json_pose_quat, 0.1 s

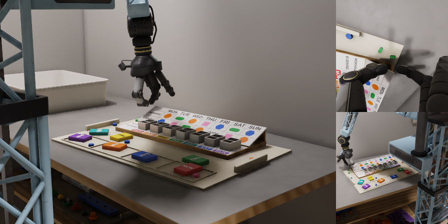R 740 278 868, 8 -6 -100, 98 18 6, 19, tips 0 -22 158, 30 122 160, 0 20 161, -30 125 157. Camera -504 -773 1199, 77 60 -22, 61 -79 0
{"arm": {"position": [0.740, 0.278, 0.868], "rotation": [0.049, 0.641, 0.766, 0.000], "gripper": 0.019, "thumb": [0.000, -0.022, 0.158], "index": [0.030, 0.122, 0.160], "middle": [0.000, 0.020, 0.161], "ring": [-0.030, 0.125, 0.157]}}

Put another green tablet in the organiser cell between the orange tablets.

{"arm": {"position": [0.747, 0.282, 0.841], "rotation": [0.057, 0.658, 0.751, 0.003], "index": [0.030, 0.125, 0.156], "middle": [0.000, 0.020, 0.160], "ring": [-0.030, 0.124, 0.157]}}
